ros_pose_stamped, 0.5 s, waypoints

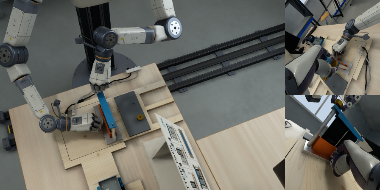R 541 -171 38, 18 64 -75, 19 73 66, 0, tips 21 44 80, 17 48 124, 6 44 74, -10 40 66, -23 39 60. L 453 -137 196, 0 0 -100, -82 57 0, 11, tips 17 -30 124, 15 -68 125, 7 -44 70, -10 -42 62, -21 -41 56. Camera 1143 -249 1340, -45 20 -87, 37 93 2
right_pose: {position: {x: 0.5410, y: -0.1708, z: 0.0380}, orientation: {x: 0.123, y: 0.928, z: 0.349, w: 0.050}}
right_gripper: {position: 0.0000}
right_thumb: {thumb_x: 0.0207, thumb_y: 0.0445, thumb_z: 0.0801}
right_index: {index_x: 0.0172, index_y: 0.0477, index_z: 0.1244}
right_middle: {middle_x: 0.0061, middle_y: 0.0436, middle_z: 0.0745}
right_ring: {ring_x: -0.0098, ring_y: 0.0400, ring_z: 0.0664}
right_little: {little_x: -0.0227, little_y: 0.0388, little_z: 0.0598}
left_pose: {position: {x: 0.4527, y: -0.1365, z: 0.1958}, orientation: {x: -0.462, y: 0.887, z: 0.001, w: 0.001}}
left_gripper: {position: 0.0112}
left_thumb: {thumb_x: 0.0174, thumb_y: -0.0299, thumb_z: 0.1240}
left_index: {index_x: 0.0152, index_y: -0.0680, index_z: 0.1248}
left_middle: {middle_x: 0.0067, middle_y: -0.0443, middle_z: 0.0701}
left_ring: {ring_x: -0.0099, ring_y: -0.0423, ring_z: 0.0620}
left_little: {little_x: -0.0212, little_y: -0.0408, little_z: 0.0561}

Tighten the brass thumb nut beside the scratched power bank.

right_pose: {position: {x: 0.5401, y: -0.1723, z: 0.0257}, orientation: {x: 0.124, y: 0.931, z: 0.341, w: 0.047}}
right_thumb: {thumb_x: 0.0210, thumb_y: 0.0448, thumb_z: 0.0804}
right_index: {index_x: 0.0201, index_y: 0.0329, index_z: 0.1175}
right_middle: {middle_x: 0.0062, middle_y: 0.0436, middle_z: 0.0749}
right_ring: {ring_x: -0.0098, ring_y: 0.0397, ring_z: 0.0666}
right_little: {little_x: -0.0226, little_y: 0.0388, little_z: 0.0597}
left_pose: {position: {x: 0.4544, y: -0.1372, z: 0.1946}, orientation: {x: -0.461, y: 0.887, z: 0.002, w: 0.000}}
left_gripper: {position: 0.0000}
left_thumb: {thumb_x: 0.0128, thumb_y: -0.0508, thumb_z: 0.1179}
left_index: {index_x: 0.0189, index_y: -0.0467, index_z: 0.1185}
left_middle: {middle_x: 0.0067, middle_y: -0.0443, middle_z: 0.0698}
left_ring: {ring_x: -0.0099, ring_y: -0.0423, ring_z: 0.0616}
left_little: {little_x: -0.0212, little_y: -0.0409, little_z: 0.0556}
